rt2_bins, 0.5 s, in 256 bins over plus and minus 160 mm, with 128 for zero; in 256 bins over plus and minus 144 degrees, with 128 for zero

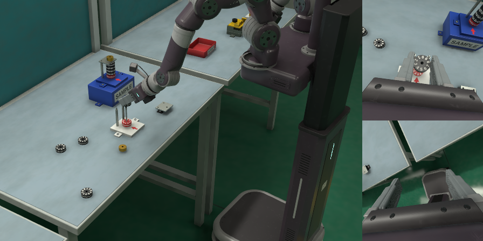R 268 -187 1059, 36 24 -90, -12 -95 -30, 94. L 423 471 980, 77 10 -64, 14 -99 1, 35. Base. Camera -663 1607 1925, 49 -67 -55, -80 -61 2

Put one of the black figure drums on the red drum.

0 128 128 128 128 128 128 0 130 128 120 128 128 128 187 128 128 128
